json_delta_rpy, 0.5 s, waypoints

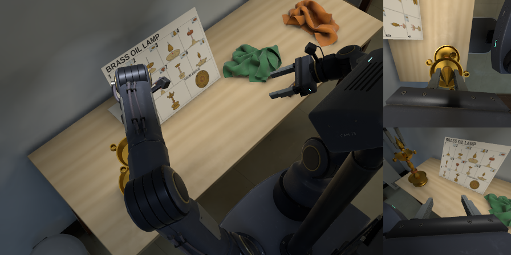R 313 -279 289, 65 50 -57, 61 -79 0, 71. L 447 120 304, 0 -1 -100, -100 8 0, 31. Base. Camera -48 428 1199, 39 -39 -84, -70 -71 0

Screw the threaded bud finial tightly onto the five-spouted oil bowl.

{"right": {"position": {"x": -0.1, "y": 0.2, "z": 0.0}}, "left": {"position": {"x": 2.0, "y": 32.0, "z": -7.1}, "rotation": {"roll": 0.6, "pitch": 0.3, "yaw": 0.5}, "grip": 0.00}, "base": {"forward": 0.6, "left": 0.3, "turn_left": 0.0}}
